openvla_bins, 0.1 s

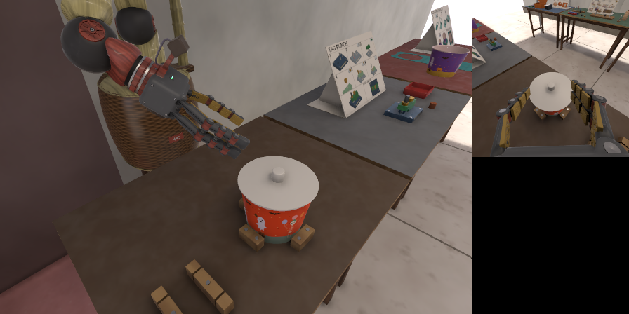R 0 -50 505, 82 45 35, 0 60 -80, 90. Camera 528, -2 -80 -59

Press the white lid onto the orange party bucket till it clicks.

127 128 128 128 128 128 174
